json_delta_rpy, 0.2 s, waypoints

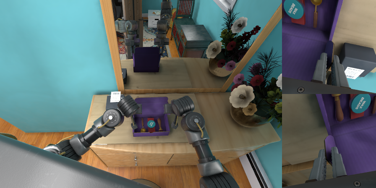R 565 -26 901, 41 15 -90, -31 95 2, 12. L 498 183 902, 41 10 -91, -30 96 -2, 11. Base. Head 16 52. Camera 122 21 1583, 59 17 -79, 28 -96 0

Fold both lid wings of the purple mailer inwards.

{"right": {"position": {"x": -15.9, "y": 8.0, "z": -5.1}, "rotation": {"roll": 0.8, "pitch": -6.4, "yaw": -0.4}, "grip": 0.06}, "left": {"position": {"x": -11.3, "y": -17.8, "z": -7.0}, "rotation": {"roll": 3.5, "pitch": -6.5, "yaw": 0.3}, "grip": 0.03}}
